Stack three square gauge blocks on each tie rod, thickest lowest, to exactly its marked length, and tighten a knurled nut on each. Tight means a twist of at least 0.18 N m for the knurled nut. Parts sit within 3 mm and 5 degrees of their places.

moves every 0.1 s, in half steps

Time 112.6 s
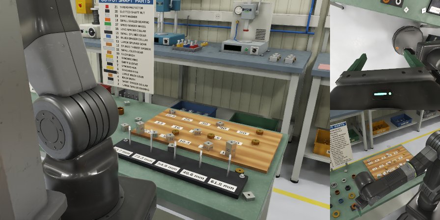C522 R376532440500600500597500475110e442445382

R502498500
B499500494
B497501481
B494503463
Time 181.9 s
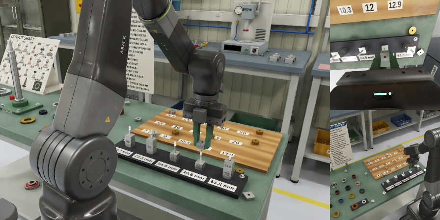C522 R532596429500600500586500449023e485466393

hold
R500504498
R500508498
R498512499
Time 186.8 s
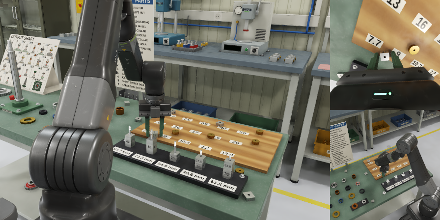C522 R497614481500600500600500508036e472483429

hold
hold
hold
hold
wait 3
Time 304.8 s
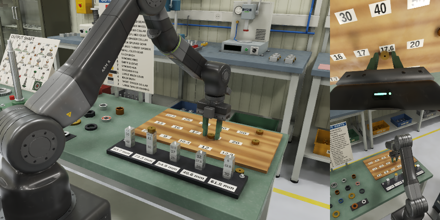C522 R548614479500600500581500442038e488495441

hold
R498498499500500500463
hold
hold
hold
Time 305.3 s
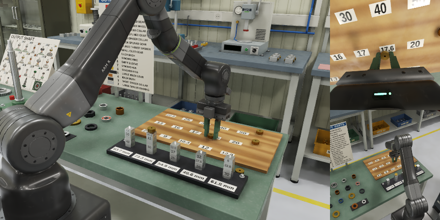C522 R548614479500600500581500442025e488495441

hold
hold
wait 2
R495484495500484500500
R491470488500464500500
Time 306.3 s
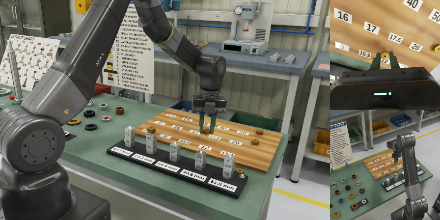C522 R541606471500600500600500501025e482487435

R454472448500418500500
R457476451500418500500
R460478455500418500500
R460480457500416500500
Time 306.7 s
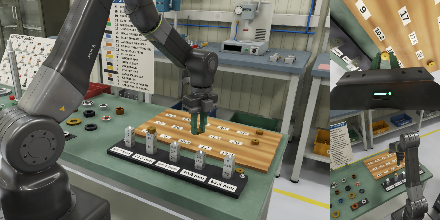C522 R532601461500600500581500559025e475479427

R460480457500414500500
R460478455500414500500
R457476451500416500500
R454476448500420500500
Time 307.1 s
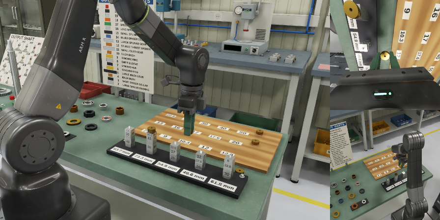C522 R524596451500600500531500595025e468472420

R454478448500418500500
R454480450498416500500
R462486458498414500500
R471494468500418500500
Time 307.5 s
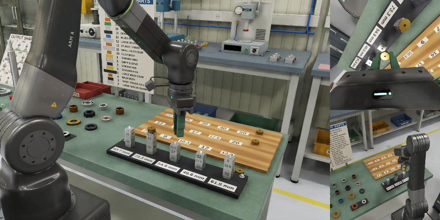C522 R515593441500600500470500595025e460467411

R483504482500442500500
R492512492500470500500
R498510499500488500500
hold
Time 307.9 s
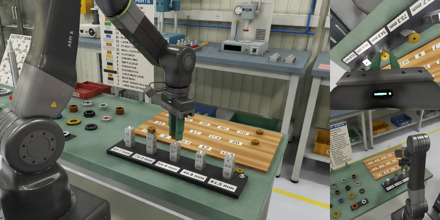C522 R514595440500600500450500587025e460467411

hold
R498502500
R500508500
R500514500
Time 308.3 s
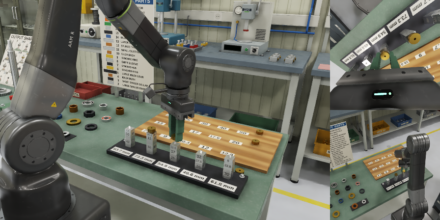C522 R514596440500600500450500587025e460467411

R500514498
R498510499
R498506500
hold
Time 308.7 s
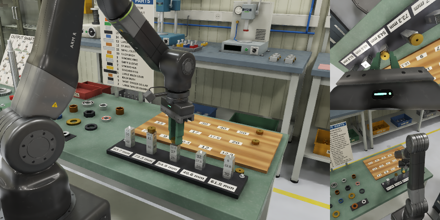C522 R514598440500600500450500587025e462468413

R500500500
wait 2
R500500500500548500500
R500500498500598500500
R500500498500620500500
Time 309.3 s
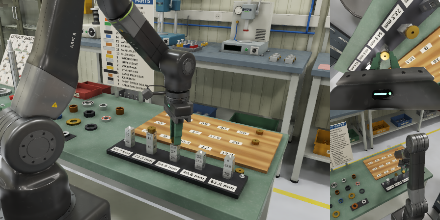C522 R514598440500600500483500599025e462468413

R500500498500620500500
R500500498500620500500
R500500498500620500500
R498500499500620500500
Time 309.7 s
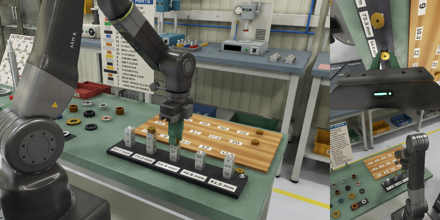C522 R514598440500600500566500575025e462468413

R498500499500620500500
R498500499500622500500
R498500499500622500500
R498500499500620500500
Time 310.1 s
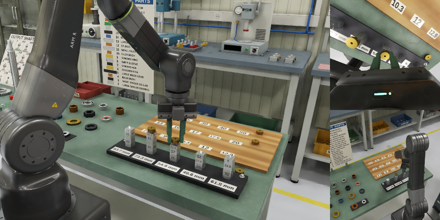C522 R513598440500600500600500496025e462468412

R498500499500620500500
R498500500500620500500
R498500500500620500500
R498500500500620500500
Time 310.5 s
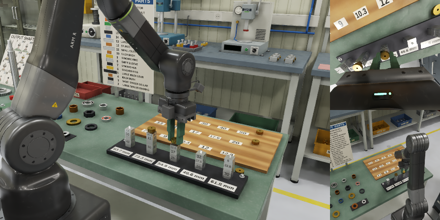C522 R513598440500600500560500420025e462468413

R498500500500622500500
R498500500500622500500
R498500500500620500500
R498500500500620500500
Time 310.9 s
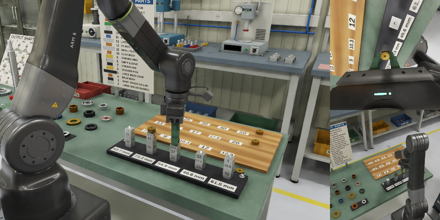C522 R513598440500600500475500403025e462468413

R498500500500620500500
R500500500500620500500
R500500500500622500500
R500500500500622500500
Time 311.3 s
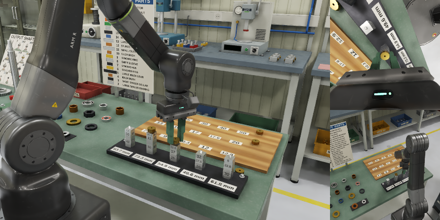C522 R513598440500600500409500459025e462468413

R500500500500620500500
R500500500500620500500
R500500500500612500500
R500500500500572500500
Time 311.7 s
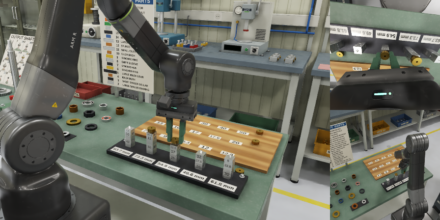C522 R513598440500600500410500543025e462468413

hold
R500500500500504500500
hold
R500500500500500500514
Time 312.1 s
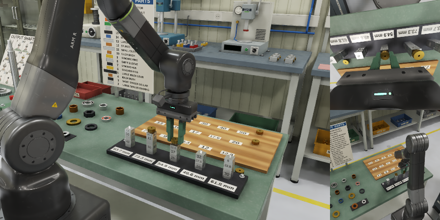C522 R514598440500600500415500553025e462468413

R500500500500500500507
hold
R498500500500498500500
hold
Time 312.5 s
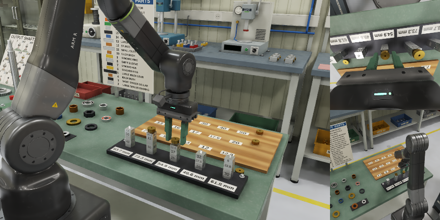C522 R514598440500600500415500553039e462468413

hold
R500498498500492500500
R500498498500452500500
R498500499500410500500
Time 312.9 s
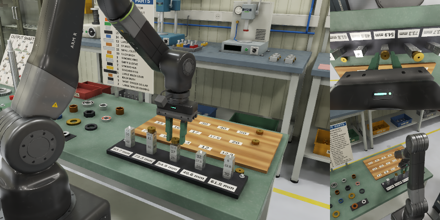C522 R514598440500600500408500540032e462468413

R498500499500390500500
R498498499500386500500
R500498500500384500500
R500500500500384500500
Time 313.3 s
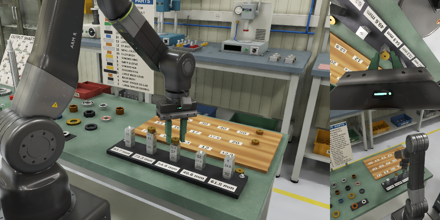C522 R514598440500600500409500459032e462468413

R500500500500386502500
R498498499500386502500
R498498499500384500500
R498498499500384500500
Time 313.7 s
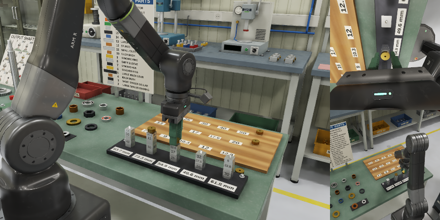C522 R514598440500600500470500404032e462468413

R498500499500386500500
R500500498500386500500
R500498500500384500500
R500498500500384500500
